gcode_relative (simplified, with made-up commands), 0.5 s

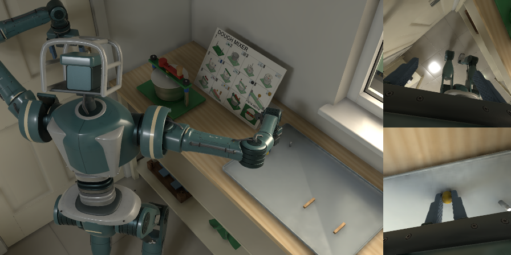R 296 -602 841, 1 -1 -100, 78 -62 1, 19. L 357 218 1177, 0 0 -100, 0 -100 0, 110. Base. Camera -893 -510 2203, 68 13 -73, 18 -98 -1

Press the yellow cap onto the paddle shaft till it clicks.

T1 G91 G1 X33.6 Y52.8 Z50.3 A0.0 B0.0 C0.0 S0.5
